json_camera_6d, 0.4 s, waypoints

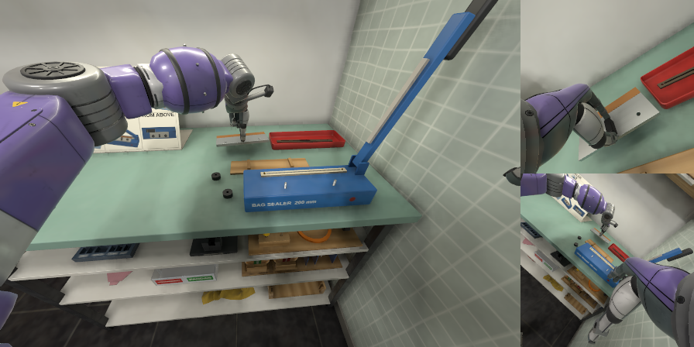R 217 31 82, 0 80 60, -26 -58 77, 96, tips 15 -12 123, 21 106 124, 4 106 125, -13 107 122. L -63 -137 609, 0 79 61, 20 59 -78, 15, tips 15 -24 124, 15 -64 125, 7 -44 70, -10 -40 62. Base. Head 22 37. Camera 336, 0 -80 -61
{"right": {"position": [0.217, 0.031, 0.082], "rotation": [-0.966, 0.159, -0.205, -0.259, -0.581, 0.771], "gripper": 0.096, "thumb": [0.015, -0.012, 0.123], "index": [0.021, 0.106, 0.124], "middle": [0.004, 0.106, 0.125], "ring": [-0.013, 0.107, 0.122]}, "left": {"position": [-0.063, -0.137, 0.609], "rotation": [0.979, -0.123, 0.161, 0.203, 0.595, -0.778], "gripper": 0.015, "thumb": [0.015, -0.024, 0.124], "index": [0.015, -0.064, 0.125], "middle": [0.007, -0.044, 0.070], "ring": [-0.010, -0.040, 0.062]}, "base": [0.000, 0.000, 0.000], "head": [0.380, 0.651]}

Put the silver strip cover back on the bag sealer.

{"right": {"position": [0.217, 0.032, 0.082], "rotation": [-0.966, 0.159, -0.205, -0.259, -0.581, 0.772], "gripper": 0.096, "thumb": [0.015, -0.012, 0.123], "index": [0.021, 0.106, 0.124], "middle": [0.004, 0.106, 0.125], "ring": [-0.013, 0.107, 0.122]}, "left": {"position": [-0.022, -0.134, 0.538], "rotation": [0.979, -0.122, 0.162, 0.203, 0.595, -0.778], "gripper": 0.000, "thumb": [0.016, -0.038, 0.121], "index": [0.017, -0.051, 0.121], "middle": [0.007, -0.044, 0.066], "ring": [-0.010, -0.041, 0.057]}, "base": [0.001, 0.000, 0.000], "head": [0.380, 0.651]}
